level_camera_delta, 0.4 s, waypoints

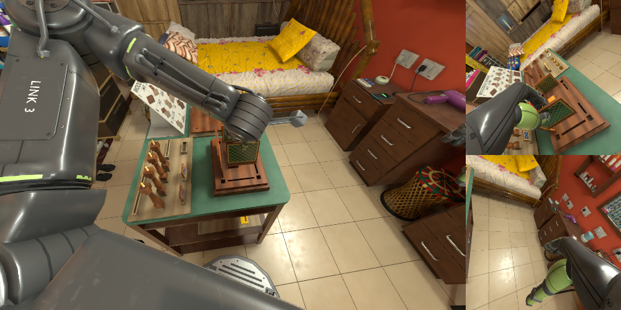R 424 237 192, 0 100 0, 55 0 84, 96, tips 15 -12 123, 21 106 124, 4 106 125, -13 107 122, -28 104 102. L 31 357 338, 1 100 6, 10 6 -99, 2, tips 16 -40 124, 22 -57 125, 4 -57 125, -10 -40 67, -21 -39 60. Base. Head 18 50. Camera 1354, 0 77 64, 100 0 0

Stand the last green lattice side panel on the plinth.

R501500500500500500500 L501548499500500500498t499490496i499506498m500505498r499500499l500500500 B500500500
